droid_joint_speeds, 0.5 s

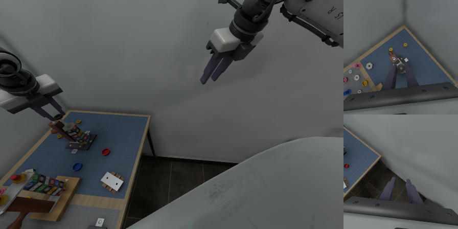R joints 116 73 -86 121 -85 96 49, 428 -320 1135, 37 0 -93, 0 -100 0, 39. L joints 113 33 -119 83 -90 72 78, 615 256 1018, 32 19 -93, 50 -87 0, 27. Torso joints 392. Base. Head -25 48. Camera 141 -33 1359, 61 -28 -74, -42 -91 0

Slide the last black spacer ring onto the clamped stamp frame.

[0.00, 0.00, 0.00, 0.00, 0.00, 0.00, 0.00, 0.70, -0.10, 0.01, -0.04, 0.04, -0.09, -0.10, 0.08, 1.00, 0.000, 0.000, 0.000, 0.000, 0.00, 0.00]
